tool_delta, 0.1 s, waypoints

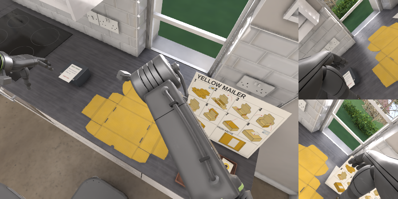R 60 409 262, 0 100 0, 48 0 88, 81, tips 13 -10 103, 18 89 104, 3 90 105, -11 90 102, -24 88 86. L -367 491 360, 0 100 0, -48 0 -88, 81, tips 13 10 103, 18 -89 104, 3 -90 105, -11 -90 102, -24 -88 86. Base. Camera 844, 5 87 49, 100 -5 0

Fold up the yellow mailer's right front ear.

R499500500500500500500 L501500500500500500500m500502500 B500500500
